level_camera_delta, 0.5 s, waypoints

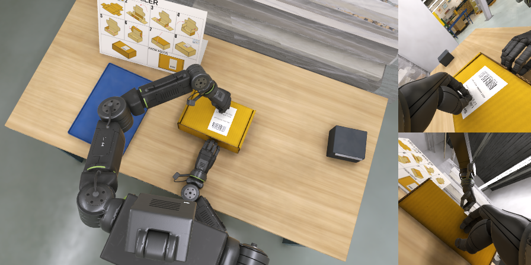R 50 1326 333, 32 59 74, 24 -81 54, 19, tips 12 23 104, 17 55 105, 3 55 106, -10 56 102, -23 57 91. L 90 1265 458, 0 100 -1, -93 0 37, 0, tips 12 -42 100, 19 -44 105, 3 -41 105, -11 -42 102, -23 -43 92. Base. Camera 2165, 1 96 28, 100 -1 0

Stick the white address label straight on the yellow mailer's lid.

R500500500500500500501t499500500i500499501r500500500l500500500 L488510478501500500500t499505502i499499501m501500500r500500500l500499500 B500500500
